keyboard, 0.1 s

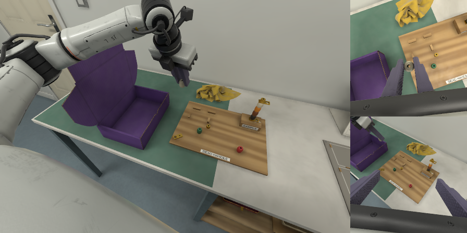R 298 128 135, -21 63 74, 98 10 19, 128. L 29 302 462, 25 89 39, 84 0 -54, 22. Base. Head 27 47. Camera 556, 0 73 68, 100 0 0

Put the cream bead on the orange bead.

L> a19 r14 w3 q1 x22
